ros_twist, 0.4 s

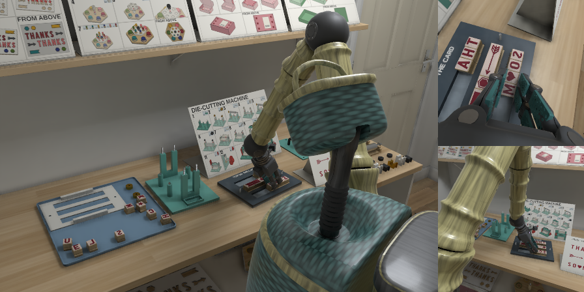R 538 -557 51, -3 -54 -84, -99 16 -6, 26. Camera -225 672 914, 58 -68 -45, -75 -66 3

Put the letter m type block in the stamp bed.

twist: {linear: {x: 0.006, y: -0.003, z: -0.006}, angular: {x: 0.02, y: 0.12, z: 0.00}}
gripper: {position: 0.000}
